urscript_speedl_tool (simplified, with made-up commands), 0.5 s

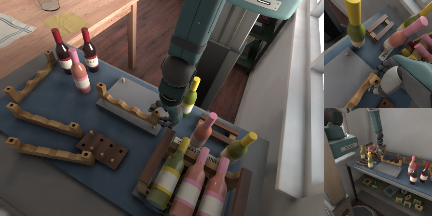R 51 509 335, -53 80 28, 71 60 -37, 35, tips 15 21 125, 24 71 126, 6 71 125. Base. Camera 1427, 11 81 58, 99 -13 0

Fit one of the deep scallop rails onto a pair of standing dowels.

speedl(in_tool([-0.002, 0.008, 0.013, 0.01, 0.00, 0.03]), a=5)
rq_move(200)
set_thumb([0.000, 0.000, 0.000])
set_index([0.000, 0.000, 0.000])
set_middle([0.000, 0.000, 0.000])
set_base([0.000, 0.000, 0.000])
